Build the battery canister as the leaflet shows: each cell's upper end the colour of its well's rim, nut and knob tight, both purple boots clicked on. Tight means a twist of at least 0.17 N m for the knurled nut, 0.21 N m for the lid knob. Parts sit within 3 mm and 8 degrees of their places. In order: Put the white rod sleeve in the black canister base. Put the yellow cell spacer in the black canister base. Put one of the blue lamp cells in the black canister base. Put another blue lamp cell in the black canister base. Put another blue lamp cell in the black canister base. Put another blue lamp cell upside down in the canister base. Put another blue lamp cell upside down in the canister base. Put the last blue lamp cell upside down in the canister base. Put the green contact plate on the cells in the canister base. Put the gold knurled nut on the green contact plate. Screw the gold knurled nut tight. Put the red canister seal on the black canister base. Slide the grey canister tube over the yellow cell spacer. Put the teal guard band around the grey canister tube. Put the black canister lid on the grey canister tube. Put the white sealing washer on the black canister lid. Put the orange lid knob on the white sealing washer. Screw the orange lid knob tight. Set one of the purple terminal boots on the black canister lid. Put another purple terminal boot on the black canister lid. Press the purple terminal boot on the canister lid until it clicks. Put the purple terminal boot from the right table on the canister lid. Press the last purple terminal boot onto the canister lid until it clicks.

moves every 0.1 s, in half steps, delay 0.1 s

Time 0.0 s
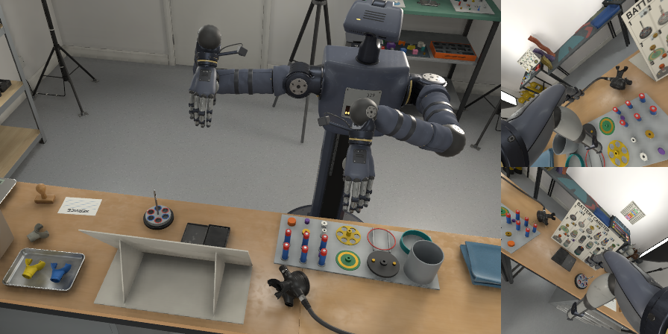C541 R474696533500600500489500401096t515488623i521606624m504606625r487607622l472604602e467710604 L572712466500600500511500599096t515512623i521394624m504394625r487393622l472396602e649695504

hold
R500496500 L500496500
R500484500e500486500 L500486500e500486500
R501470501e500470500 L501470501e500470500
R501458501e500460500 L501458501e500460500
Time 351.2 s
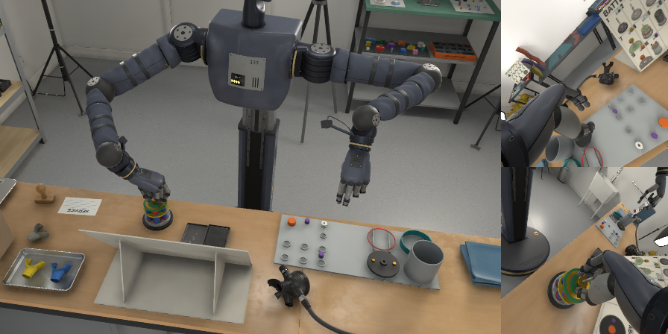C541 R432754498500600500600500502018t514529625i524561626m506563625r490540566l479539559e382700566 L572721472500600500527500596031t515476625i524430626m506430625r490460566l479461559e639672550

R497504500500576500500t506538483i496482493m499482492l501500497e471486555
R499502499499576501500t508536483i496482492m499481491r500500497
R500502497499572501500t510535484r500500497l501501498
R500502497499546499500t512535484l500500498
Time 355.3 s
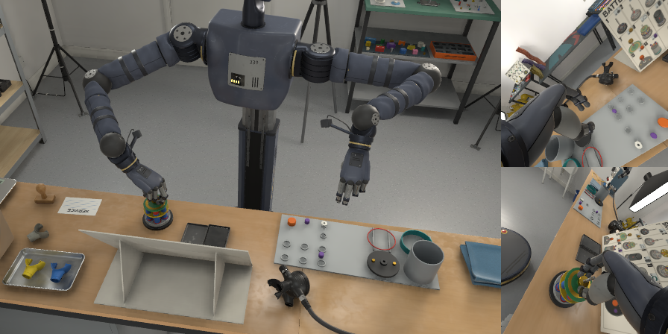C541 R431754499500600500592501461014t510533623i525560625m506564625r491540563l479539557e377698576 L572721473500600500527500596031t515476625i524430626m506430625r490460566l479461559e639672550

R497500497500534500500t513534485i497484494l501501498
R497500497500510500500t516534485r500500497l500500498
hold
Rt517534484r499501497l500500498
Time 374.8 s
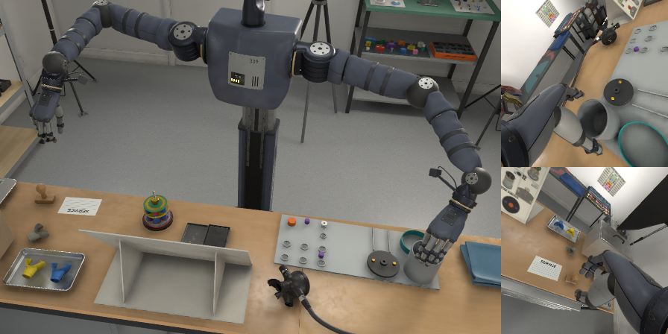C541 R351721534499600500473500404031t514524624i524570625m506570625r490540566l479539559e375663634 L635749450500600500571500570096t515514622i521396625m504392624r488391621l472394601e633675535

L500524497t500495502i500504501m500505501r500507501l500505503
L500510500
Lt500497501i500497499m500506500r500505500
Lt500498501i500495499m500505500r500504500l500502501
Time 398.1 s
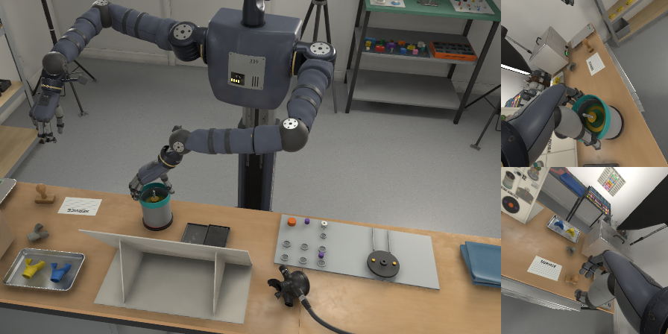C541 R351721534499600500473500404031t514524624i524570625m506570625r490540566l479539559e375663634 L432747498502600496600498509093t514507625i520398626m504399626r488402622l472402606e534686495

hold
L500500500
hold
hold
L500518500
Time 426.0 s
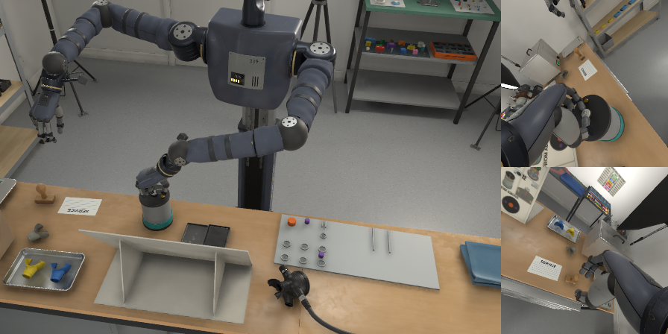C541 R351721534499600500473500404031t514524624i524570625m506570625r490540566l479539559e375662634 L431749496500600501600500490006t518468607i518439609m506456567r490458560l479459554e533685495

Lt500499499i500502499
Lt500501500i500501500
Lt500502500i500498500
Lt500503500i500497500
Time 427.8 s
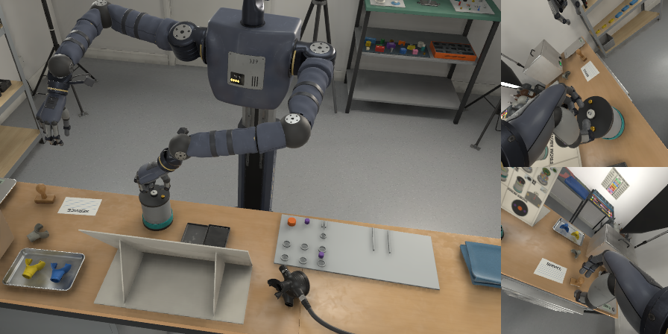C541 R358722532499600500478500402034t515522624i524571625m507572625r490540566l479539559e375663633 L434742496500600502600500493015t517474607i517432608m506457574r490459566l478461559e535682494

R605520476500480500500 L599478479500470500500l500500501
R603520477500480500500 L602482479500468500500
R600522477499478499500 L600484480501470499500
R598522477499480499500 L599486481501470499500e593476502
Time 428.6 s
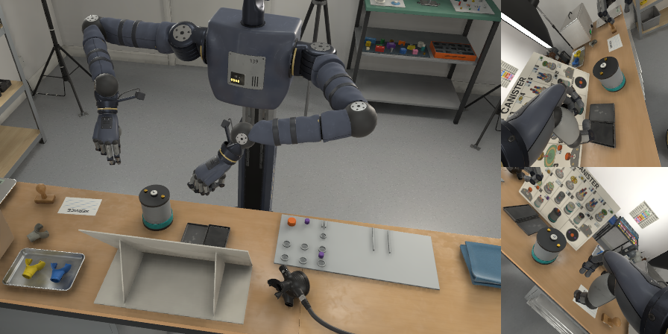C541 R403732521499600500511500401035t515522624i524571625m507572625r490540566l479539559e370671620 L478734487500600501592500539015t517474607i517432608m506457574r490459566l478461560e577669491

R600522480500480500500 L600486483499472499500e586488533
R599520479500480500500 L599486484500472497500
R599522479499480499500 L600486486501472499500
R600524480500478500500 L601486484501472499500
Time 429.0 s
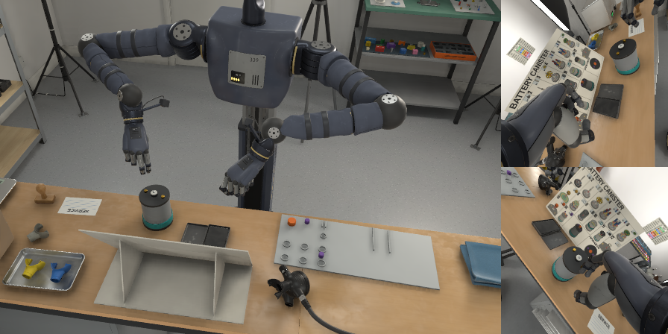C541 R425737516499600500526500403035t515522624i524571625m507572625r490540566l479539559e369681605 L500731483500600501582500558015t517474607i517432608m506457574r490459566l478461560e598668499

R602522482500478500500e518552412 L601484484500472497500
R602520479500478500500e523546409 L600486486499472499500e573494566
R600520480500480500500e532548410 L601486487500472500500
R600520480499480499500e542546414 L600484486501472499500
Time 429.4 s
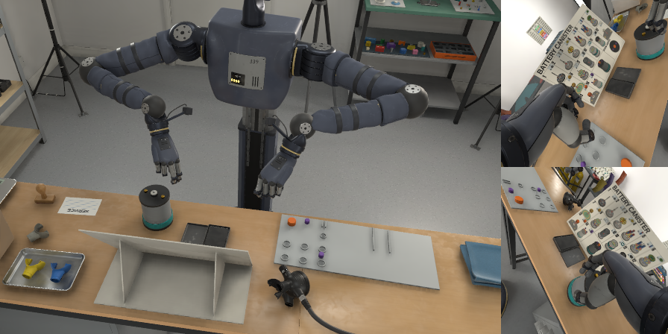C541 R448742511499600500542500409035t515522624i524571625m507572625r490540566l479539559e373693585 L523727479499600500567500574015t517474607i517432608m506457574r490459566l478461560e616668512

R600522480499478499500 L601486487501472499500
R600522483500478500500 L601486487500474497500
R600522483500480500500 L601486487500474497500
R600522480500480500500 L600486486500472500500
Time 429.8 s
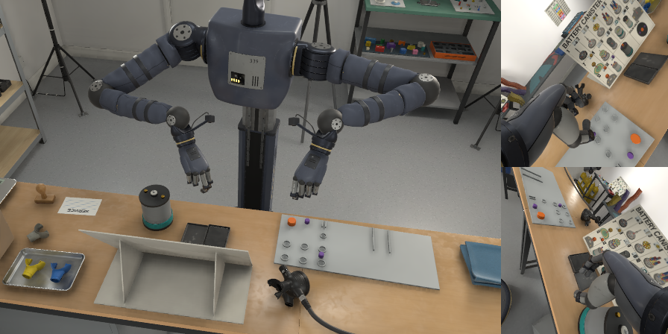C541 R471747507500600500556500417035t515522624i524571625m507572625r490540566l479539559e383703566 L546724476500600501550499587015t517474607i517432608m506457574r490459566l478461560e630668529

R599522481500478500500 L598486487500472500500
R600520483499478499500e570520434 L594488488500474497500
R600520483499480499500 L576490491499480499500
R599522481499478499500 L551492494500486500500
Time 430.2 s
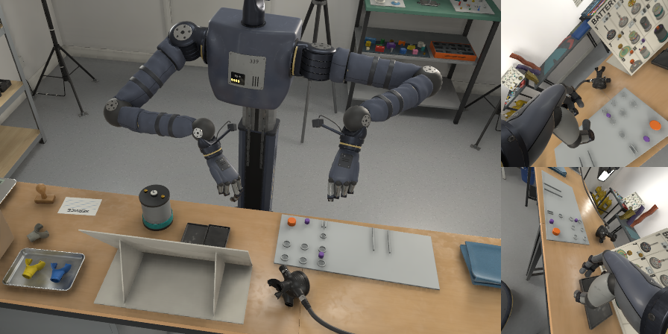C541 R493752503500600500569500427035t515522624i524571625m507572625r490540566l479539559e399709550 L567721473500600500531500595015t517474607i517432608m506457574r490459566l478461560e637671545

R600522483499478499500 L527496497
R600522483499480499500
R599522484500480500500 L499500499
R599522484500478500500
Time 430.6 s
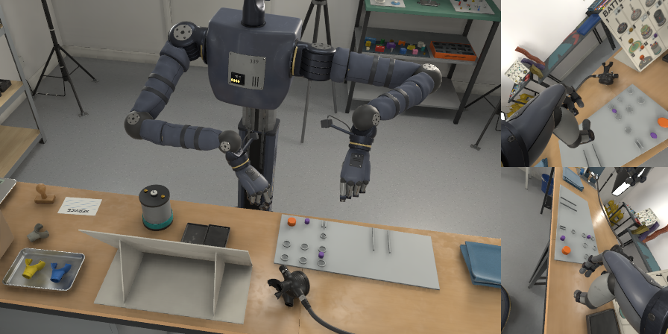C541 R516757498500600500580500440035t515522624i524571625m507572625r490540566l479539559e417713539 L572721472500600500527500596015t517474607i517432608m506457574r490459566l478461560e639672550

R600522483499478499500e588498469
R596520484499480499500e586494474
R574514487499484499500
R551512492499488499500
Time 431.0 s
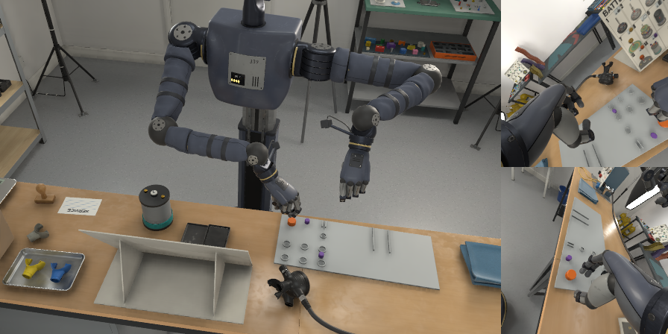C541 R537761495499600500589501454035t515522624i524571625m507572625r490540566l479539559e438713531 L572721472500600500527499596015t517474607i517432608m506457574r490459566l478461560e639672550

R524506497
hold
hold
hold
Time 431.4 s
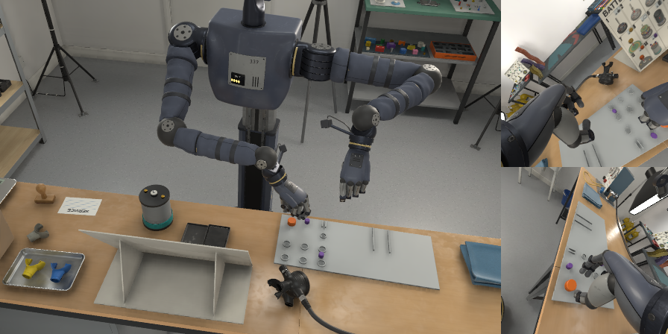C541 R542763494500600500590500457035t515522624i524571625m507572625r490540566l479539559e445712530 L572721472500600500527500596015t517474607i517432608m506457574r490459566l478461560e639672550

hold
R501500499
hold
hold
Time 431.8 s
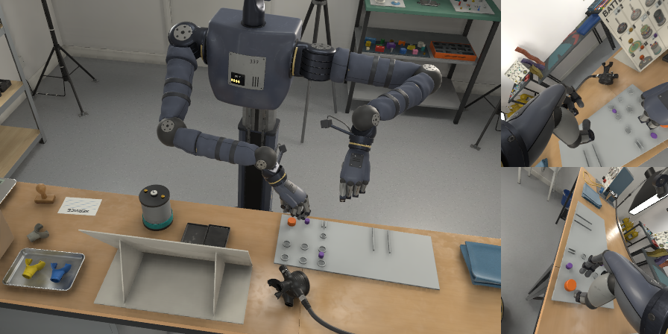C541 R542763494500600499590500457035t515522624i524571625m507572625r490540566l479539559e444713530 L572721472500600500527500596015t517474607i517432608m506457574r490459566l478461560e639672550

hold
hold
R498522504
R498542507
R498548507
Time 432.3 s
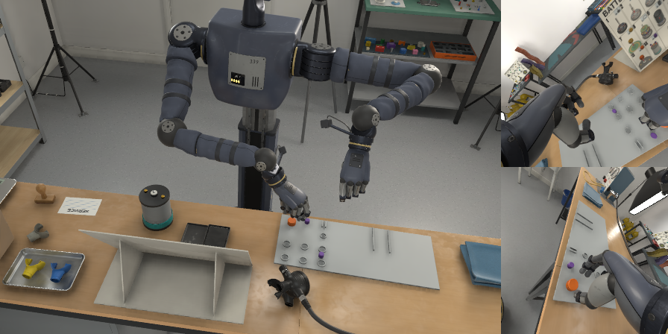C541 R542766494500600500590500457035t515522624i524571625m507572625r490540566l479539559e445713531 L572721472500600500527500596015t517474607i517432608m506457574r490459566l478461560e639672550

R500542506501498499500t500504500i500497500m500496500
R500526503t500505500i500496500m500495500
R500512503500500500500
Rt500504500i500496500m500495500
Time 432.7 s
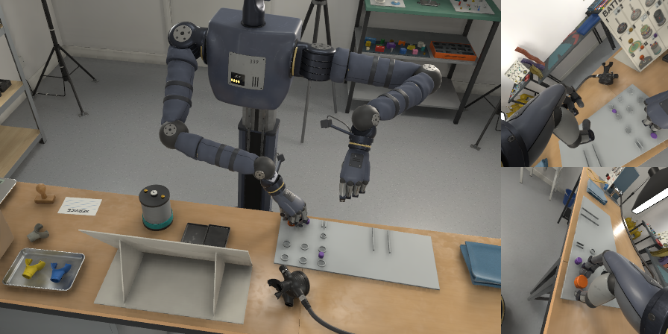C541 R542773495501600500591500458028t515525624i524568625m507568625r490540566l479539559e445717533 L572721472500600500527500596015t517474607i517432608m506457574r490459566l478461560e639672550

Rt500503500i500496500m500495500
Rt500504500i500496500m500495500
Rt500499500i500496500m500501500
Rt500503499i499500500m499498499
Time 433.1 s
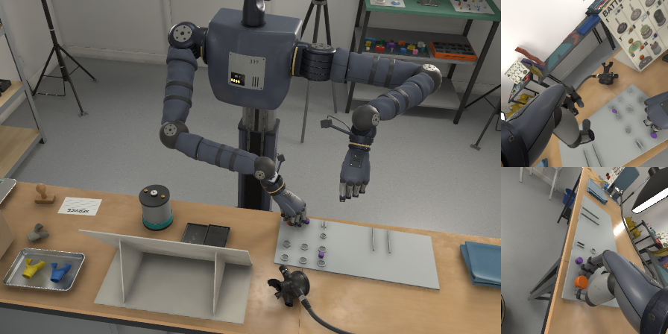C541 R542774495500600500590500457023t515527625i524565625m507565626r490540566l479539559e445718534 L572721472500600500527500596015t517474607i517432608m506457574r490459566l478461560e639672550

Rt500508498i499498499m499496498r500500499l500500499
Rt501513497i499497499m499493498r500500497l500500497
Rt500510498m500495499
Rr500500497
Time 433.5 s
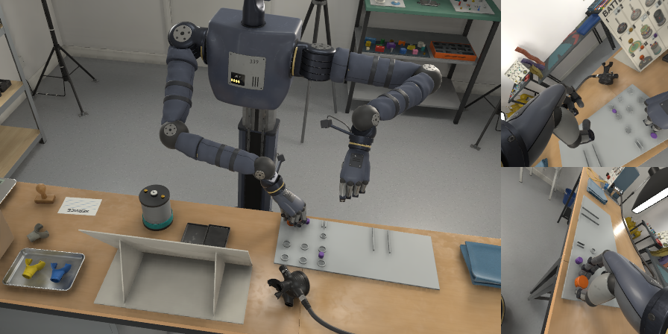C541 R542774495500600500590500457021t516528624i523565625m506565625r491540564l479539557e445718534 L572721472500600500527500596015t517474607i517432608m506457574r490459566l478461560e639672550

Rt500508498i500496499m500495498r500500497l501500498
Rl501501498
Rt500509498r500500497l500501498
Rr500500497l500500498
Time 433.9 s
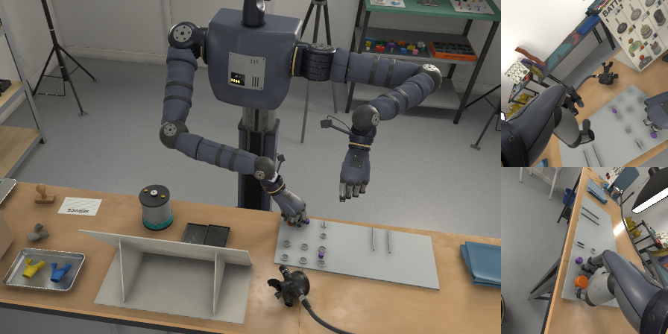C541 R542774495500600500590500457021t516528624i524565625m506565625r491540561l479540555e445718534 L572721472500600500527500596015t517474607i517432608m506457574r490459566l478461560e639672550

Ri499496499l500500498
Rr499501498l500501498
R500496500t500510498i499495499m500494498l500501498
R493474501500498500500t500510497
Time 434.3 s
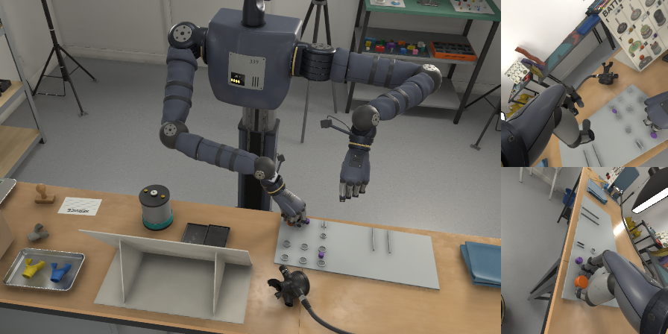C541 R542774495500600500590500457021t516528624i523565625m506565625r490540558l479541552e445718534 L572721472500600500527500596015t517474607i517432608m506457574r490459566l478461560e639672550

R479454500t500511497r500501499l500501499
R446454500500494500500
R412464501500488500500e416472500
R397472501500486500500t500512497r500502499e405470507
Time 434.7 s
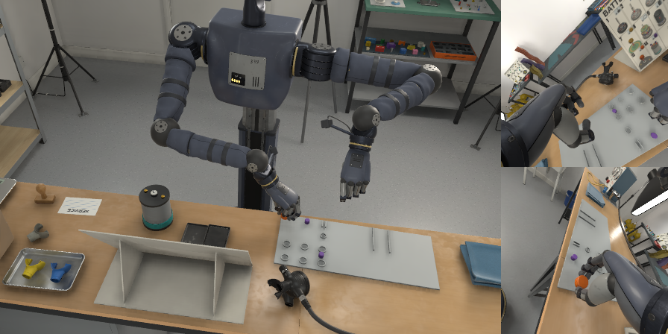C541 R534765495500600500592500461021t516528624i523565625m506564625r490541557l478542551e439715532 L572721472500600500527500596015t517474607i517432608m506457574r490459566l478461560e639672550

R394474501501484501500
R397472501503484500500
R398472500501486499500
R397474501500486500500
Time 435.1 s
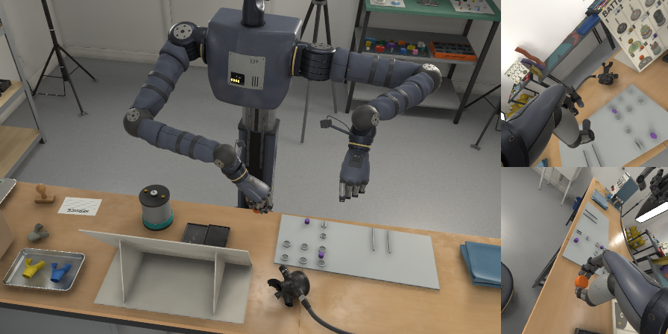C541 R510759496500600500596500471021t515529624i523565625m506565625r490543556l478542551e418708536 L572721472500600500527499596015t517474607i517432608m506457574r490459566l478461560e639672550

R395474500501486501500
R395474500501486501500
R397472501501486501500
R397472501503486500500
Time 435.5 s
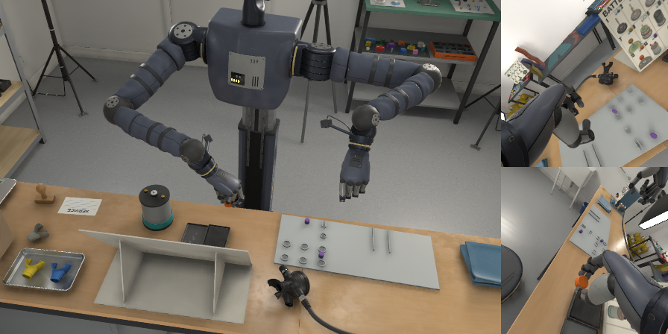C541 R487753496500600499598500482021t515529624i523565625m506565625r490543556l478542551e401703544 L572721472500600500527500596015t517474607i517432608m506457574r490459566l478461560e639672550

R398474500503484500500e447472540
R398474500500484500500e454474539
R397474501500486500500e458476540
R395474500501486501500t499511497i500494498
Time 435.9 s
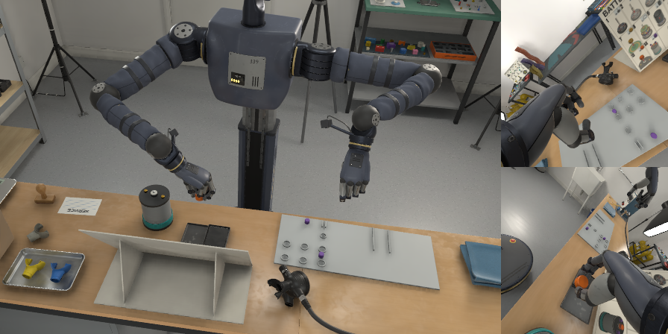C541 R465747497500600499600500493021t515529624i523565625m506565625r490543556l478542551e389698553 L572721472500600500527500596015t517474607i517432608m506457574r490459566l478461560e639672550

R397474501501486501500
R398474500501486501500
R404474500501488501500
R422478500501490501500
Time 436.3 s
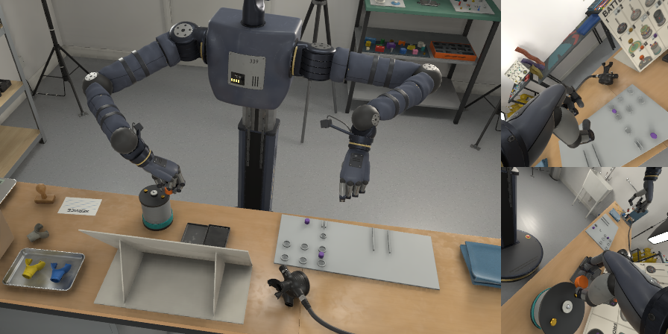C541 R441741497500600500600500504021t514528624i524564625m506565625r490543556l478542551e382693562 L572721472500600500527500596015t517474607i517432608m506457574r490459566l478461560e639672550

R446486500500492500500
R473494500
hold
R500500500501500501500
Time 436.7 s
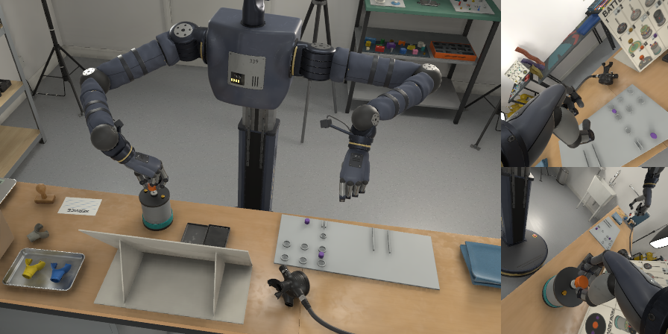C541 R431738497500600499600500508021t514528624i524564625m506565625r490543556l478542551e380691565 L572721472500600500527500596015t517474607i517432608m506457574r490459566l478461560e639672550

hold
hold
hold
R500504500t501512497
R501508501
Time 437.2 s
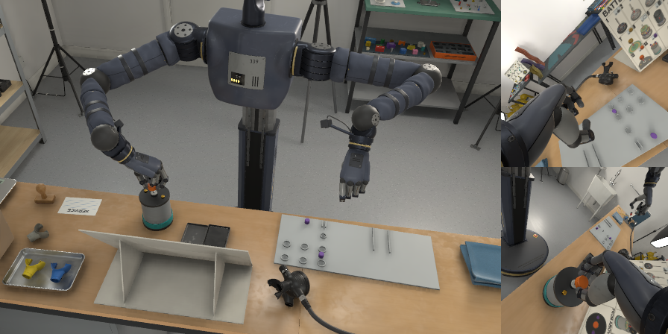C541 R431738497500600500600500508021t514528624i524564625m506565625r490543556l478542551e380691565 L572721472500600500527500596015t517474607i517432608m506457574r490459566l478461560e639672550

R501510501
R501508501e499496501
R501508501
R501508501
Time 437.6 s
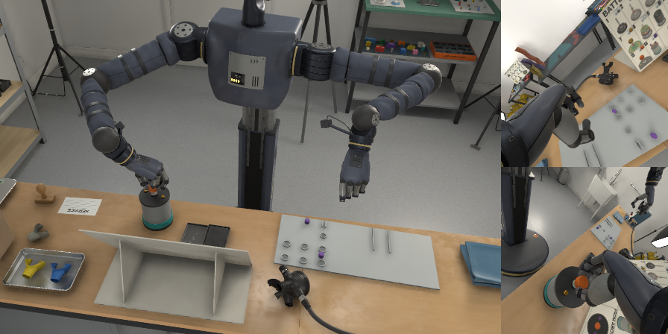C541 R432740497500600500600500508021t515528624i524564625m506565625r490543556l478542551e380691565 L572721472500600500527500596015t517474607i517432608m506457574r490459566l478461560e639672550

R501510501
R500510500
hold
hold
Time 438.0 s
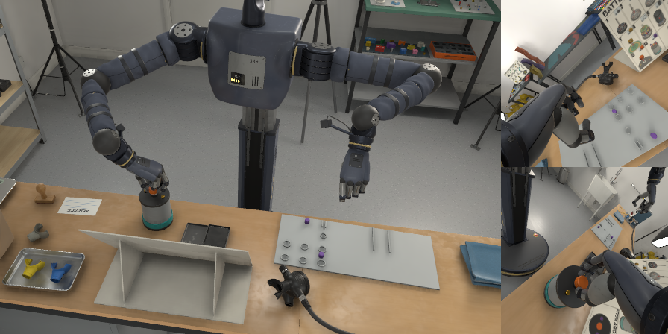C541 R432743497500600500600500508020t515528624i524563625m506564625r490543556l478542551e380692565 L572721472500600500527500596015t517474607i517432608m506457574r490459566l478461560e639672550

hold
hold
Rt502512497i498496499
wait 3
R500500500500542500500
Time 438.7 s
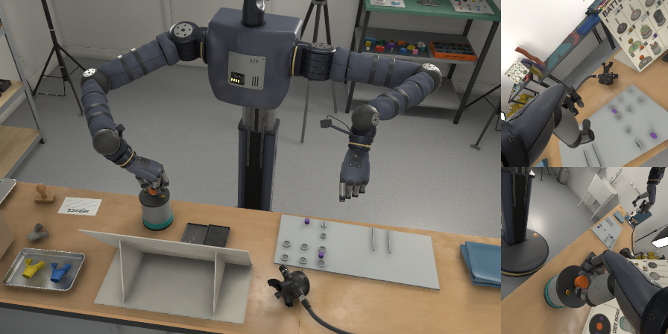C541 R432743498500600500600500508021t515528624i523564625m506564625r490543556l478542551e380692565 L572721472500600500527500596015t517474607i517432608m506457574r490459566l478461560e639672550

R500502500500584500500
R500502500499594499500
R500500500499590499500t500512497
R500502500499586499500t500514496i500494498m500494497
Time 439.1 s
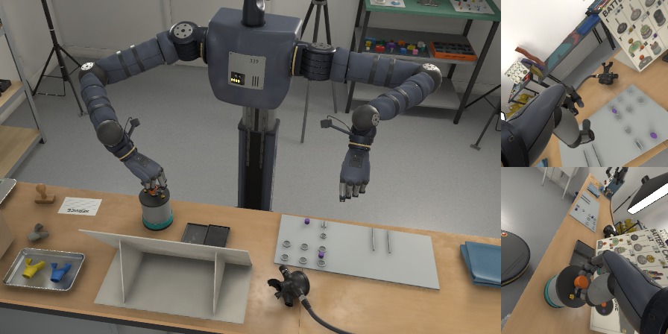C541 R432743497500600500592500460021t516528624i523564625m506564625r490543556l478542551e375691575 L572720473500600500527500596015t517474607i517432608m506457574r490459566l478461560e639672550

R500502500499582499500
R500500500500578500500
R500500500501578499500
R500502500500580500500
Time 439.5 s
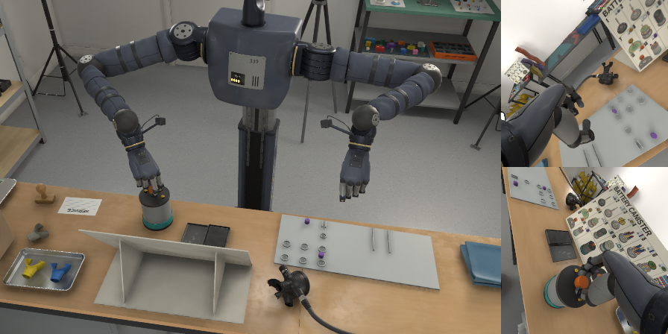C541 R432743498500600500551500414020t514528624i524564625m506564625r490543556l478542551e373689583 L572721472500600500527500596015t517474607i517432608m506457574r490459566l478461560e639672550

R501502499500586500500
R500500497500594500500
R499500499500600500500
R499502499501598501500t502511498i499495499m500493498
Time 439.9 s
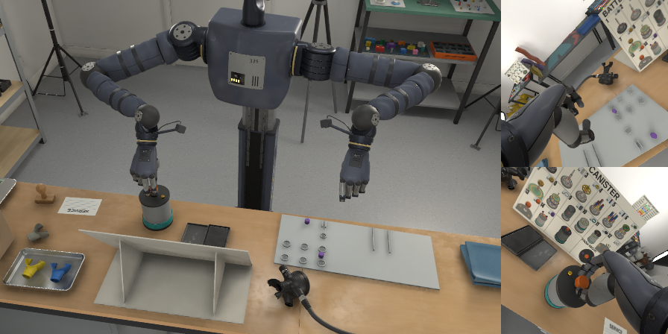C541 R432743497501600500488500401020t514529624i524564625m506565625r490543556l478542551e375695578 L572720472500600500527500596015t517474607i517432608m506457574r490459566l478461560e639672550

R500500500501570501500t501504499i499498499m500497499
R500500500501534501500t500499500i500501500m500501500
Rt500499500i500502500m500502500
Rt501498500i500504500m500503500
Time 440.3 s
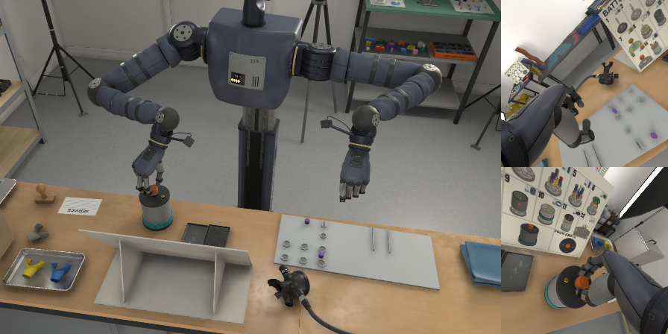C541 R432743497501600499440500420022t513527624i524564625m506565625r490543556l478542551e382702568 L572721472500600500527499596015t517474607i517432608m506457574r490459566l478461560e639672550

Rt501497500i500504500m500504500
Rt500496500
Rt500497500i500502501m500503500r500499502l500499501
Ri500502501r500498506l501498505
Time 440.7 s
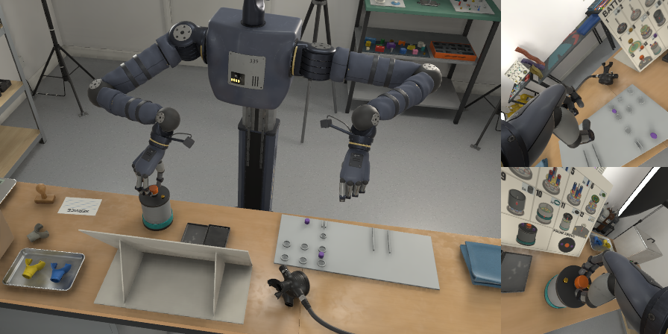C541 R432743497501600499440500420030t514524624i524568625m506570625r490543556l478542551e383703567 L572721472500600500527500596015t517474607i517432608m506457574r490459566l478461560e639672550

R500500500500498500500t501499500r500499505l500499503
R500500500500464500500i500501500r500499503l500499506e477476526
R499500501501420501500i500501500r500500502l500499504
R497500503500398500500
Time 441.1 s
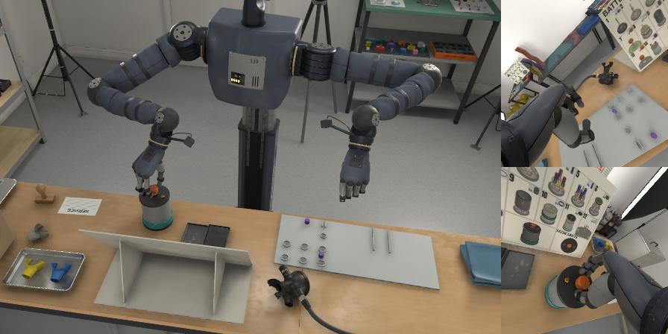C541 R432743497500600500449500414033t515523624i524570626m506571625r490541561l478540555e381701569 L572721472500600500527499596015t517474607i517432608m506457574r490459566l478461560e639671550

R498500504499392499500r500500502e463448563
R499498501499402499500r500500502l501500501
R499496499499414499500
R500498497499422499500r500500502
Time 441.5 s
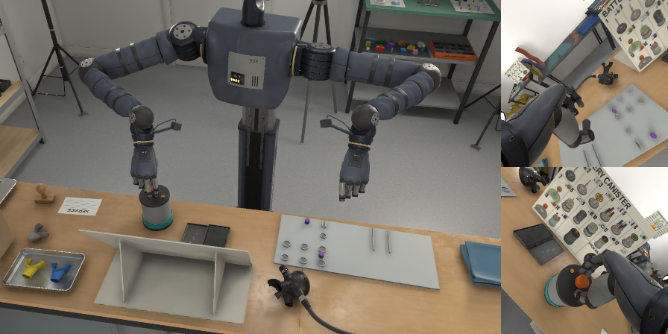C541 R432743498499600501523501403033t515522624i524571626m506571625r490541563l479539559e373691582 L572720473500600500527500596015t517474607i517432608m506457574r490459566l478461560e639672550

R499498499499424499500
R499498499499424499500
R500500500500420497500r500499501
R500500500500412500500
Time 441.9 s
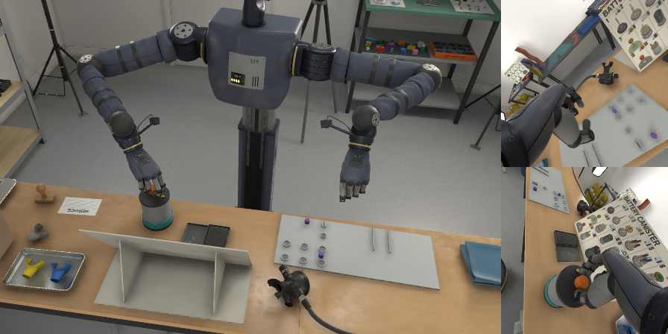C541 R432743497500600500574500433033t515522624i524571626m506571625r490541565l479539559e373688580 L572721472500600500527500596015t517474607i517432608m506457574r490459566l478461560e639672550

R501500499500404500500t500504500i500495500m500495500
R501500499500398500500e535508423
R501498499500402500500t500504500i500494500m500495500
R500498500500442500500t500504500i500494500m500495500
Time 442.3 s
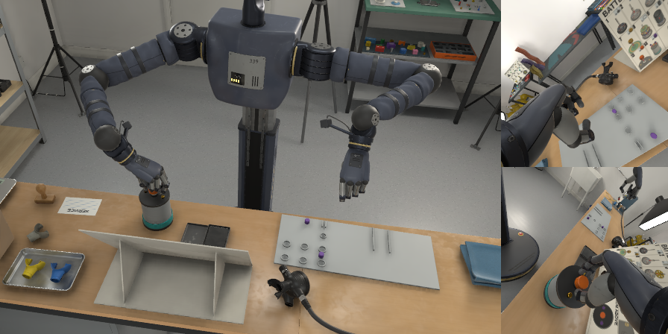C541 R432743497500600500600500498027t515525624i524567626m506568625r490540566l479539559e379691567 L572721472500600500527500596015t517474607i517432608m506457574r490459566l478461560e639672550

R501500501500492500500t500499500i500494500m500495500
R500500503501546501500i500499500m500495500
R497502503501586501500m500494500e465490563
R497500503500598500500t500502499i499497499m500499499
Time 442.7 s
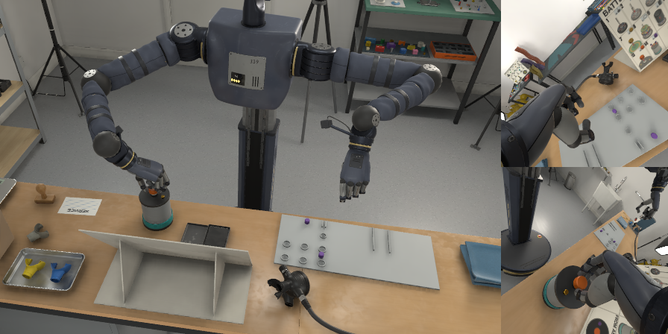C541 R432743497500600500600500508023t515524624i524563626m506562626r490540566l479539559e380691565 L572721472500600500527499596015t517474607i517432608m506457574r490459566l478461560e639672550

R499500501500596500500t501507499i499494499m500496498r500500499
R497502500500590500500t501513497i499492498m499493496r500500497l500500497
R497500500499584499500t502515497i499492498m499491496
R497500500497580500500m499491496r500500497
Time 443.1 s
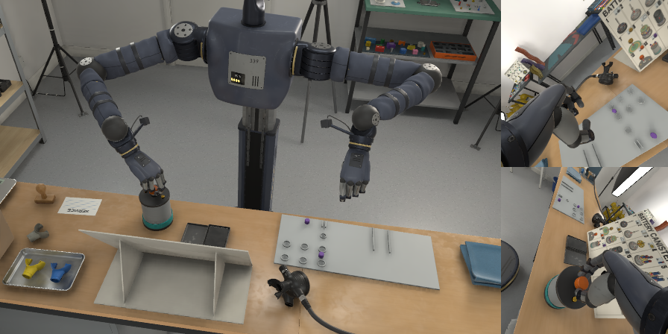C541 R432743497500600501580500440022t515526624i524562626m507563626r490540565l479539559e374688578 L572721472500600500527500596015t517474607i517432608m506457574r490459566l478461560e639671550

R499502501499578501500r500500497l501500498
R499502501500578500500l501501498
R499502501500582500500r500500497l501501498
R499500501501590501500r500500497l500500498
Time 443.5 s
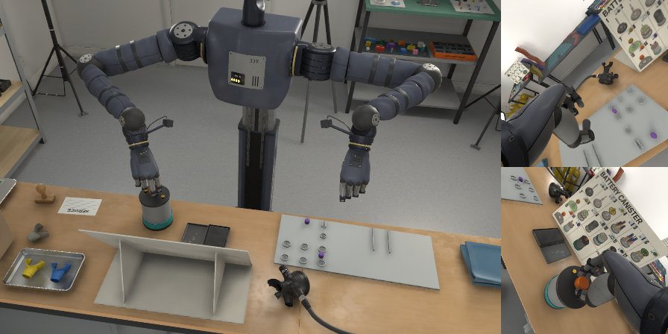C541 R432743497501600500532500405020t515527624i524561626m506563626r491540561l479540555e373689582 L572721472500600500527499596015t517474607i517432608m506457574r490459566l478461560e639671550

R499500501501598501500
R499502501500602500500i498492497r499501498l500500498
R500500503499590501500t501508498i499495498m500494498r500501499
R500500503500554503500t500501500i500499500m500499500r500500501l500500501
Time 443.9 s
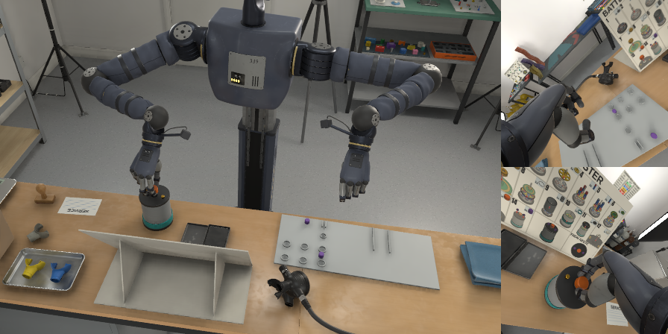C541 R432743497502600500461500408020t515527624i524561626m506563626r491540558l479540553e378697573 L572721472500600500527499596015t517474607i517432608m506457574r490459566l478461560e639671550

R500500503503504503500t500499500i500501500m500501500
R501500504503446503500t500498500i500503500m500503500e473472535
R501502504501406501500t500497500i500504500m500504500
R500500503500392500500t500494500i500508500m500507500r500500501l501500501
